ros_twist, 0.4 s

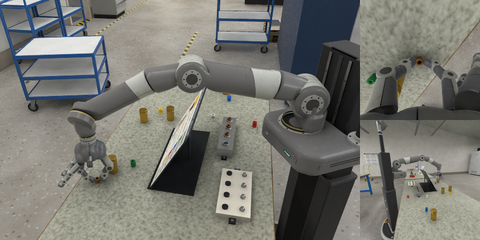R 775 -218 28, 0 0 -100, 99 -14 0, 16, tips 0 -22 176, 30 124 157, 0 18 179, -30 121 160. Base. Camera 728 744 854, -25 -81 -54, -95 31 -2

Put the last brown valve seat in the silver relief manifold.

twist: {linear: {x: -0.002, y: -0.001, z: 0.036}, angular: {x: 0.00, y: 0.00, z: 0.00}}
gripper: {position: 0.000}
thumb: {thumb_x: 0.000, thumb_y: 0.015, thumb_z: -0.005}
index: {index_x: 0.000, index_y: -0.025, index_z: 0.019}
middle: {middle_x: 0.000, middle_y: -0.019, middle_z: -0.007}
ring: {ring_x: 0.000, ring_y: -0.031, ring_z: 0.027}
cmd_vel: {linear: {x: 0.000, y: 0.000}, angular: {z: 0.000}}
